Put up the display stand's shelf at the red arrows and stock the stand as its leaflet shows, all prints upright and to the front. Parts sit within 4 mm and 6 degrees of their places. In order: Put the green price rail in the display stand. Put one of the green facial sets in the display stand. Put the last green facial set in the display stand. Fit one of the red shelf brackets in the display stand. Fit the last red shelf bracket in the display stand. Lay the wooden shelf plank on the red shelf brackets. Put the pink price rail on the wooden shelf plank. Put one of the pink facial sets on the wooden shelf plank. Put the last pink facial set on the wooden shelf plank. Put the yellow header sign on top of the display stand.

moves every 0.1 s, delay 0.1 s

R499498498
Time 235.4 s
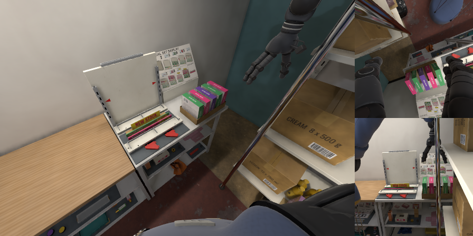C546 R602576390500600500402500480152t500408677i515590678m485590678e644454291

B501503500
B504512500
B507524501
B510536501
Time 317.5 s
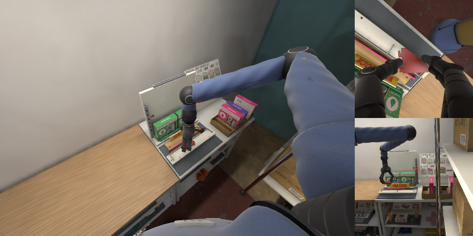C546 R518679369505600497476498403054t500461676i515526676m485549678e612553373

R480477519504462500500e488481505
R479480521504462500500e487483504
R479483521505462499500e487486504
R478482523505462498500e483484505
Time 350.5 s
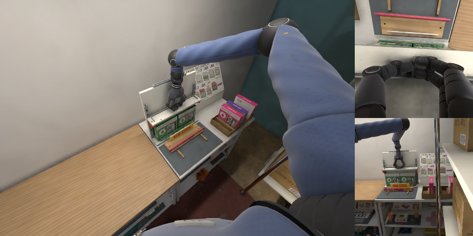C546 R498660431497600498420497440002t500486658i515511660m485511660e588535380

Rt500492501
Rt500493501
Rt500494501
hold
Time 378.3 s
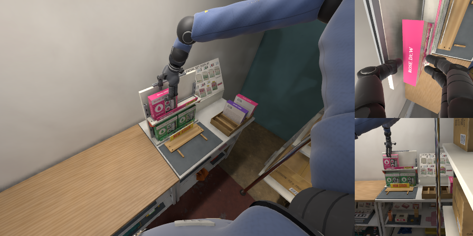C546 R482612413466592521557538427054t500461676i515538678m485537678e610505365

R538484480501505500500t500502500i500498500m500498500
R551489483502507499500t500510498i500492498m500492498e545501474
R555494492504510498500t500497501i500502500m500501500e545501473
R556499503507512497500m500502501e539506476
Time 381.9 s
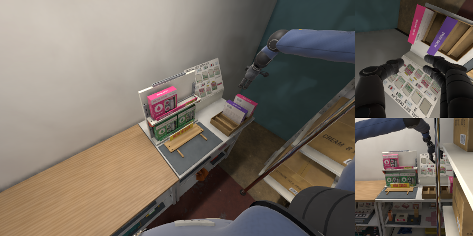C546 R625626463510587549446546430048t500464676i515535678m485535678e667529326

R538520520485509511500e473504534
R533525517486508510500e467508540
R527529515487508509500e462513543
R524533513488507507500
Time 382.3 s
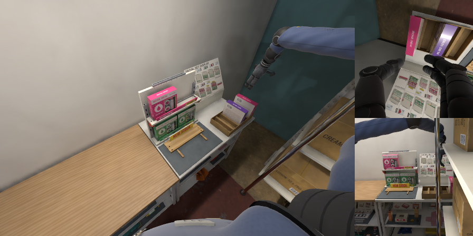C546 R641637472499596527430519431049t500464676i515535678m485535678e656530339

R519538511490507505500
R514544509492507504500
R511544506494506503500
R507539504497504501500e462545529
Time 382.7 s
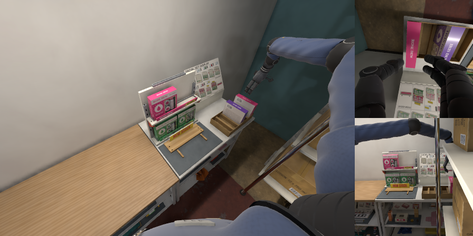C546 R650656476492599512423501437048t500464676i515535678m485535678e639541356

R504529501e474536519
R502518499e481525513
R500506498e485516510
R499502497e487513509
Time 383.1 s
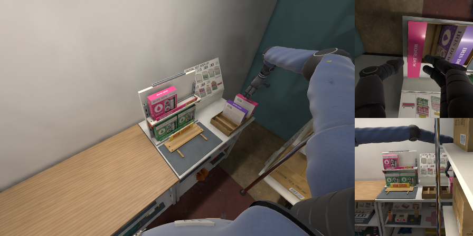C546 R652668478491599511421500438048t500464676i515535678m485535678e630552362

Re487509507
hold
hold
R499501496
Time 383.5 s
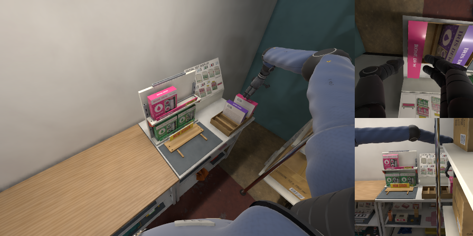C546 R652668478492599511421500438048t500464676i515535678m485535678e630553363

R498504496
R498508496
R497511496
R497511496
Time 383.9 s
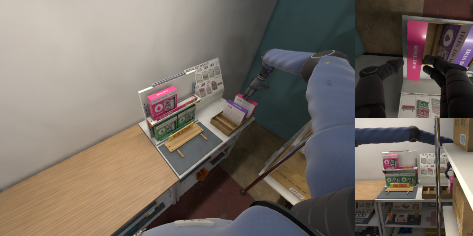C546 R652671478492599511421500438048t500464676i515535678m485535678e630554363

R498509496
R498507497
R498507497
R498506496
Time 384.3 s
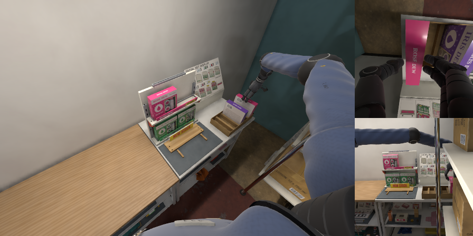C546 R651676478492599511421500438048t500464676i515535678m485535678e629557363

R499504496
R499501497
hold
hold
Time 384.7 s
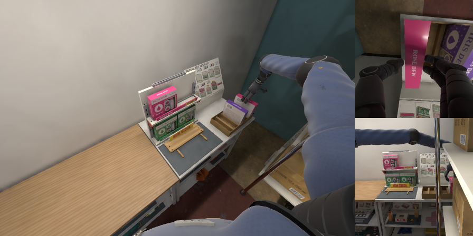C546 R651678478492599511421500438048t500464676i515535678m485535678e629559363

Rt500505500i500495500m500494500
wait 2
Rt500501500i500499500m500499500
Rt500510497i500493498m500492497
Rt500519494i500486496m500485495
Rt500525491i500481494m500481494
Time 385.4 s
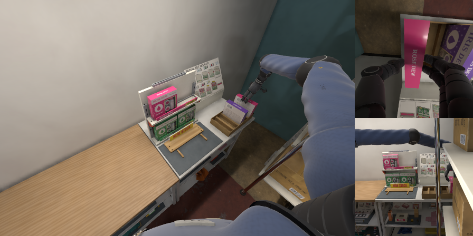C546 R651678478492599511421500438042t500467677i515531678m485531678e629559363

hold
Rm500481494
hold
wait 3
R498497495
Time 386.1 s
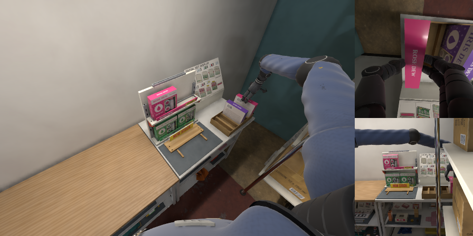C546 R651678478492599511421500438038t500469676i515530677m485530678e629559363

R497497494
R498497495
hold
hold
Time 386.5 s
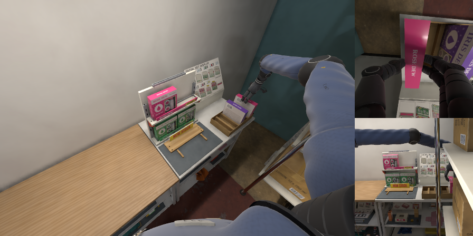C546 R651678477492599511421500438038t500469676i515530677m485530678e630558363

hold
R499494496
R499489496
R499484496
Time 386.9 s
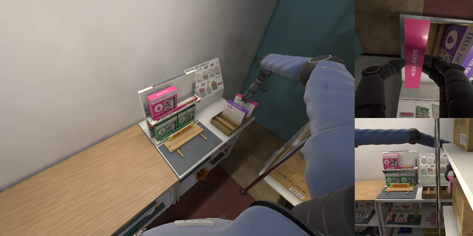C546 R651677477492599511421500438038t500469676i515530677m485530678e630558362

R499480496
R498476497
R498472497
R498462496
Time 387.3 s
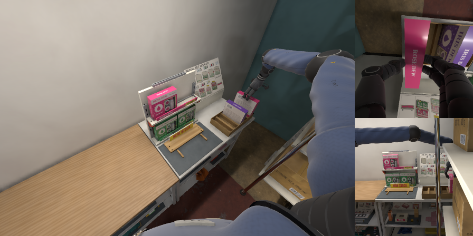C546 R651669477492599512421501438038t500469676i515530677m485530678e632553361

R497451496500501500500
R493443492500502500500
R486441487499504500500
R475447481499508500500
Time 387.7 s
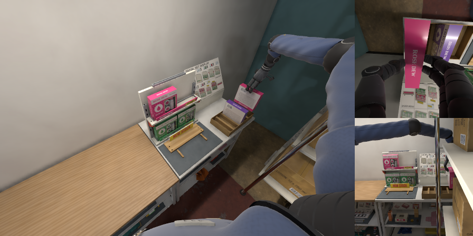C546 R649648475492599512420501440038t500469676i515530677m485530678e638542356

R464455475499512501500
R458463470499514501500
R454468469498515502500e515491484
R452470469498517502500e511491487
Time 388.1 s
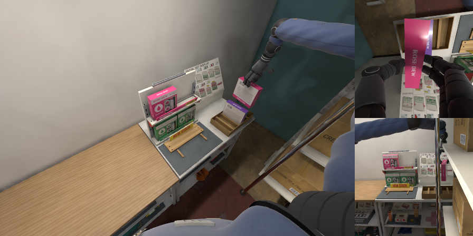C546 R634630465494599514410501456038t500469676i515530677m485530678e649532346

R452470469499519502500e509492489
R452470468499520502500e507494491
R452470467499520503500e504495495
R452470467499520503500e502493496
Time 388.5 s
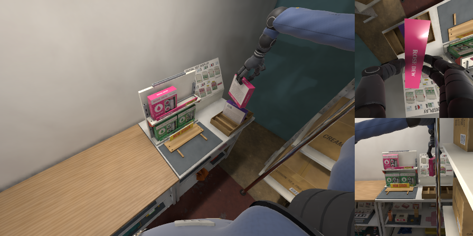C546 R614617452496599516401499484038t500469676i515530677m485530678e656528338

R453470467499521503500e500493498
R453470468499522503500e497489500
R452471468499522503500e493479501
R450472469499522504500e490474502
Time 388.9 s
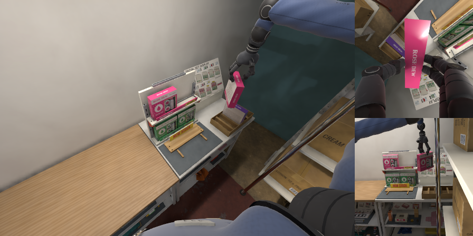C546 R594605439498598518401495516038t500469676i515530677m485530678e657524336

R448474470500522504500e486471504
R445479475500521503500e478464508
R441484480500520503500e468452510
R438491486499519503500e462457515
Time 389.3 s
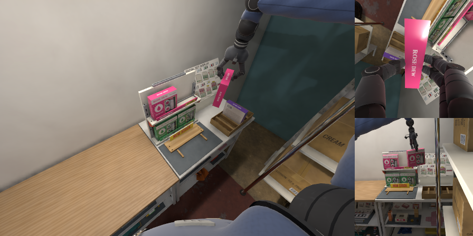C546 R571596428500598520412490546038t500469676i515530677m485530678e651509337

R437497491500519503500e461475522
R438504498500517503500e460490528
R439507504501515503500e459497530
R443511512501514503500e456501531
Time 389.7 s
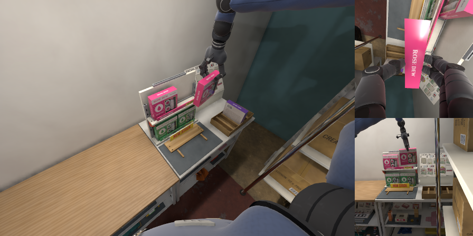C546 R545596426502598520428487568038t500469676i515530677m485530678e634495347

R448513518501512503500e456505530
R458513522501507502500e462508526
R469512521501504501500e470510520
R481508516e481509513
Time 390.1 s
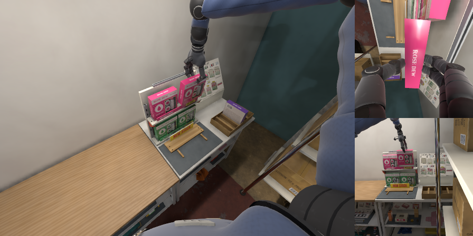C546 R525603435502598520440486578038t500469676i515530677m485530678e614496359

R490503509
R497500503
hold
hold
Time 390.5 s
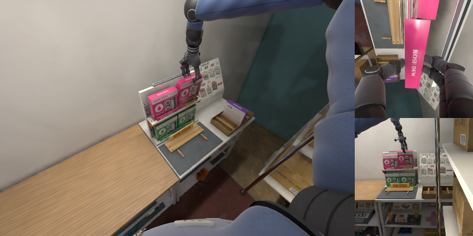C546 R522605439502598520441485579038t500469676i515530677m485530678e608497362

hold
hold
hold
R499498499
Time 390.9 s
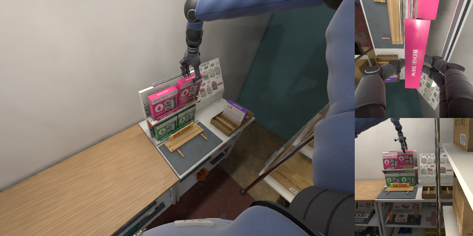C546 R521605439502598521441485579038t500469676i515530677m485530678e608497363

R499499500
hold
hold
hold
R499501498
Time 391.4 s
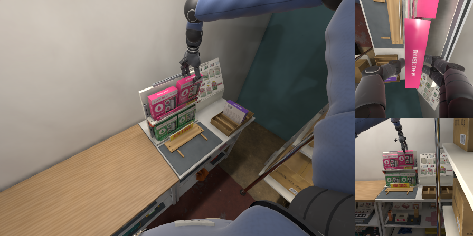C546 R521605440502598521440485579038t500469676i515530677m485530678e607498363

R499505499501499501500
R499510500
R500513500501499501500
R499513499
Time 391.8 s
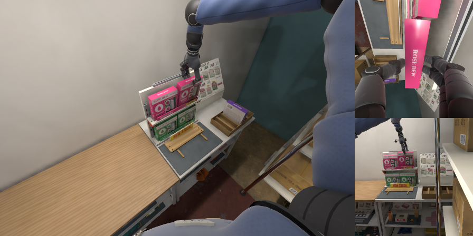C546 R521609440501598521440484578038t500469676i515530677m485530678e608500363

R499511498
R499507498e500506503
R499505498e499504502
R499503498e499504502
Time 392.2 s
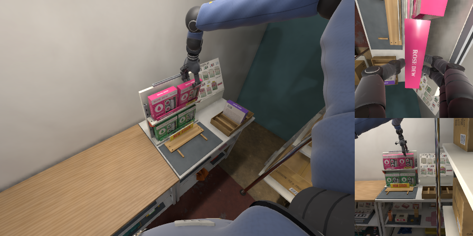C546 R521615440500598522440483578038t500469676i515530677m485530678e609503364

R499502498
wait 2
R499499499t500517495i500486496m500485496
Rt500506499i500495499m500495499
Rt500499500i500501500m500501500
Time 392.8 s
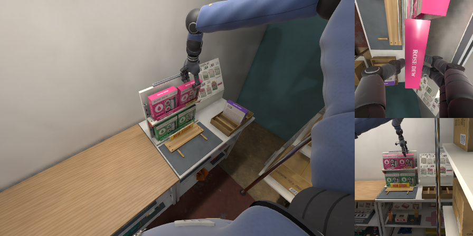C546 R521616440500598522440483578039t500469676i515530677m485530678e609503365

Rt500498500i500502500m500502500
Rt500497500i500503500m500503500
Rt500497500i500503500m500503500
hold
hold
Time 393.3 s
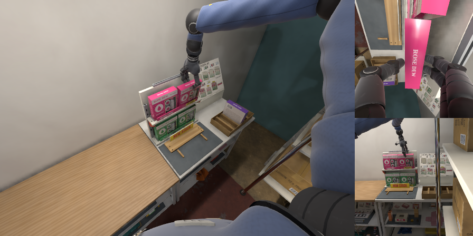C546 R521616440500598522440483578047t500465676i515534678m485534678e609503365

Rt500497500i500503500m500504500
R498500499502500502500t500496500i500504500m500504500
R497502501505500504500t500496500m500504500
R497504502509500506500t500497500
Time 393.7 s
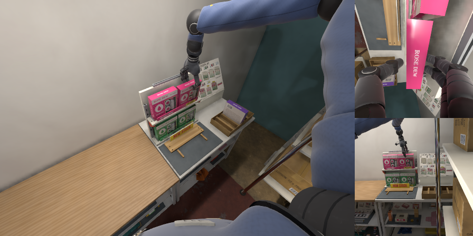C546 R521617441498597524440480577054t500462676i515538678m485538678e610504365

R495503503511500508500
R496500502509500508500i500501500
R496495501507500506500
R497486499
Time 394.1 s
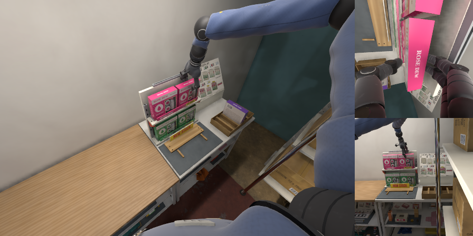C546 R519618443489593536443464574057t500460676i515539678m485539678e619509362

R500480495t500503500i500496500m500496500e509494493
R507480484t500511500i500488500m500488500e515492488
R515484472501500500500m500488500e524495483
R521490458505500499500t500511500i500488500m500488500e533500478
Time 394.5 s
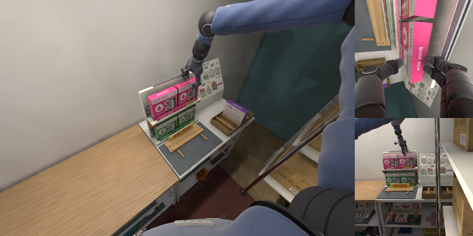C546 R522610439487591539443461573045t500466676i515533678m485533678e625506358

R524496450508501498500t500511500i500488500m500488500e537503476
R522508446512501498500t500501500i500499500m500498500e532508479
R516521447514501498500t500509498i500493498m500492498e523514487
R508536454512501498500t500504500i500496500m500496500e511520499
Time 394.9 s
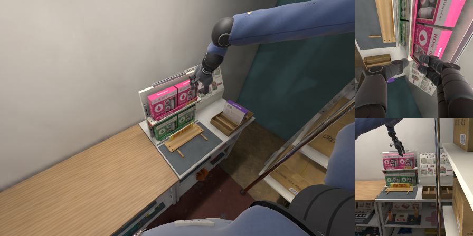C546 R531612418489585552443452567026t500475676i515523678m485523678e638507348

R500546464509501499500t500503501i500496501
R494552474t500499500i500500501m500500501
R491555480501500500500t500510496i500493497m500492497e493533517
R489555483500500501500t500500501i500499500m500499500e491535517
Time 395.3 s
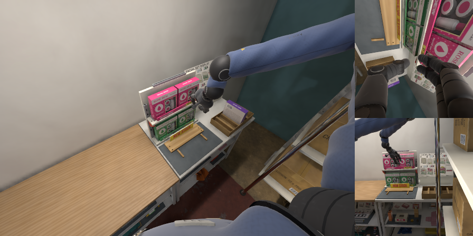C546 R532633405491578561444445562018t500479676i515519678m485519678e638517352

R488556485499499501500t500505499i500495499m500495499e491538516
R485556491495499501500t500507498i500493498m500494498e489535515
R483555497491500500500t500498501i500502501m500503501e484531516
R480553505485500497500e472526521
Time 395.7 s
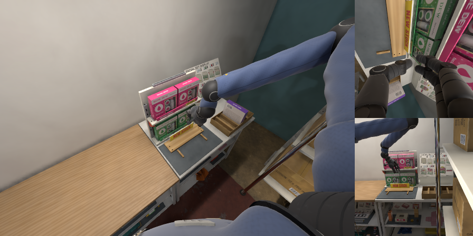C546 R526658400490581558444448564003t500487674i515512676m485512676e630530362

R477551511481500495500e462521524
R476548518481500494500e454518525
R476544522484501494500e453521523
R478535521490501496500e462522517
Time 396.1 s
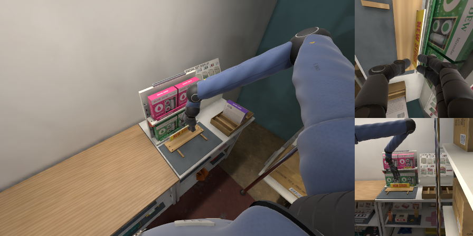C546 R517681406498594535441471575015t500481676i515518678m485518678e612540372

R482526518e473518511
R489516513e485513506
R493508507e493510503
R497502502
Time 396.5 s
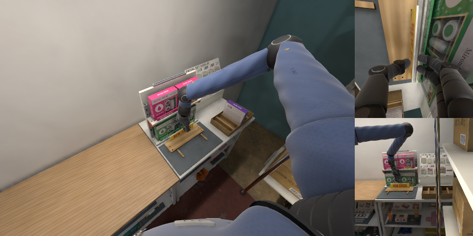C546 R511693413500596529441477577015t500481676i515518678m485518678e599546378

R498499500500499500500
hold
hold
R499502499
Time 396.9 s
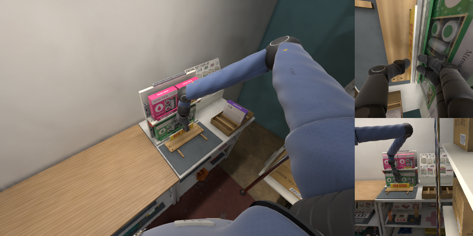C546 R510693414500596528440477577015t500481676i515518678m485518678e598547378

R500506500
R500510500501501500500
R500511500
R499511499e506522498
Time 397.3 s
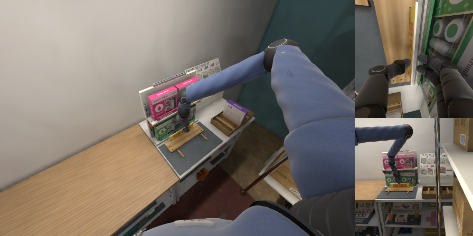C546 R510697415500596529441477577015t500481676i515518678m485518678e598550379

R499509498e510524497
R500508498e506517498
R500506499
R499506499
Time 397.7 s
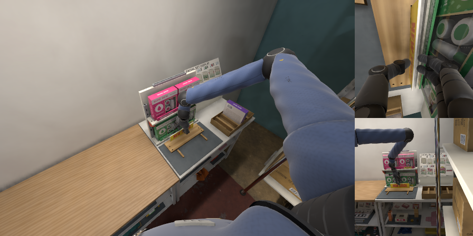C546 R510701415500596529441477577015t500481676i515518678m485518678e599557378

R499504499
hold
hold
Rt500504500i500496500m500496500
Rt500505500i500495500m500495500
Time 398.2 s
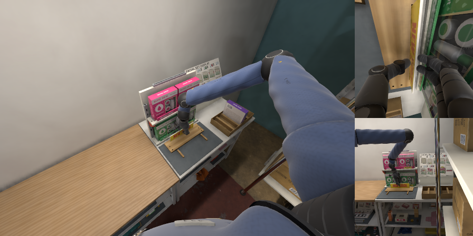C546 R510703415500596529441477577015t500481676i515518678m485518678e599559378

Ri500495500m500495500
Rt500505500i500495500m500495500
Rt500505500i500495500m500495500
Rt500505500i500495500m500495500
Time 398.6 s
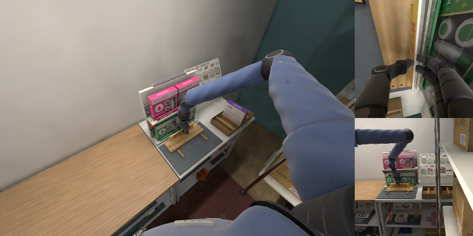C546 R510703415500596529441477577005t500486676i515513678m485513678e599559378

Rt500501499i500499499m500498499
Rt500509495i500493496m500492496
Rt500518491i500487493m500486493
R499499499t500524488i500482492m500482492
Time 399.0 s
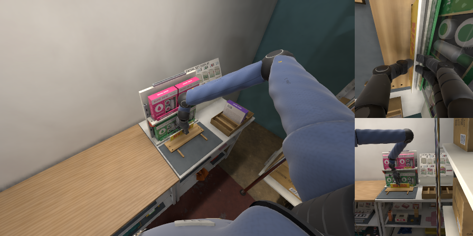C546 R510703415500596529441477577002t500487677i515511678m485511678e599559378

Rm500482492
Rt500522489
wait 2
R500495498
R500491498
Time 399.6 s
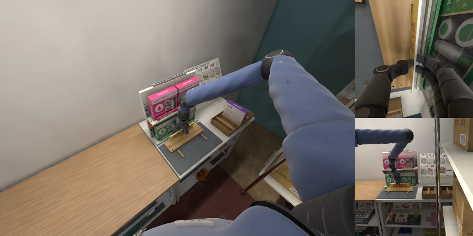C546 R510703415500596529441477577000t500489676i515510677m485511678e599559378

R500487498
R500484497
R502475494e508485498
R504466491e510478498
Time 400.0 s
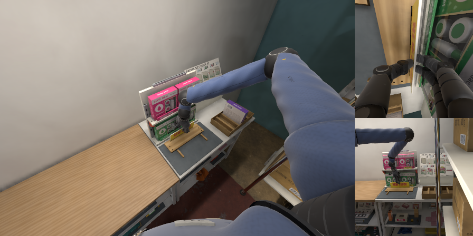C546 R511697414500596529441476577000t500489676i515510677m485511678e601556377

R506454490500500499500e513473495
R507446488e515469493
R507439490499500498500e514464492
R506439490e511465492
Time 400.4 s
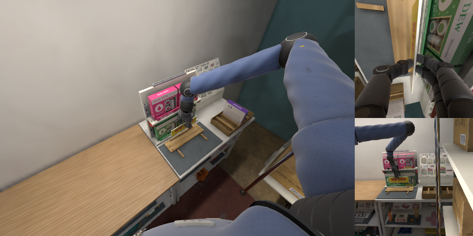C546 R514676410500595530441476577000t500489676i515510677m485510678e607544375

R504439492e509464491
R503438494499500498500e509463490
R502437496e504465490
R500437497499501498500e503465490
